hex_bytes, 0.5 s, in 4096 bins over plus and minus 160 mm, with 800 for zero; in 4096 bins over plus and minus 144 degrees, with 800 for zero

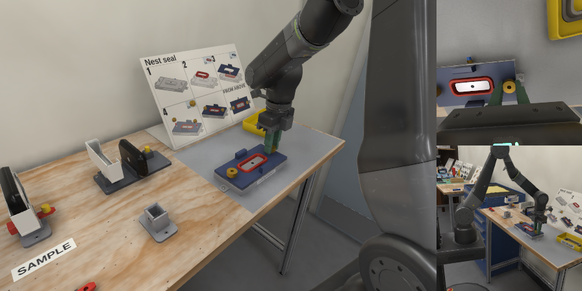R 169 394 624, 0 100 0, 73 0 68, 25. Base. Camera 440, 1 53 85, 100 -2 0

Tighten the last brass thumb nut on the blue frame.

7FB8028047F97FFB91FFE800800800
